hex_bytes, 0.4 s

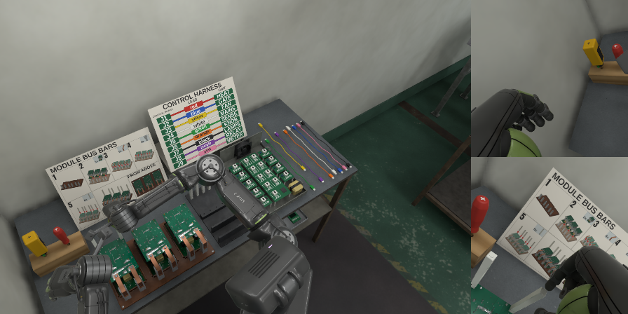R -365 1103 575, -4 100 3, -59 -5 80, 13, tips 15 29 124, 15 69 126, 6 43 74, -10 40 66, -21 39 60. L -377 959 312, 0 100 0, 99 0 -13, 65, tips 15 -6 124, 21 -87 125, 4 -87 125, -13 -87 122, -28 -90 109. Base. Camera 1339, 4 78 63, 100 -5 0

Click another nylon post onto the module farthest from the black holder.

7FA86C8EC800800800F638028147FF8087B57F57FE80D8047F48058067FD80E7FE80680B7FA800800800509800800800800800800800800800800800800800800800800800800
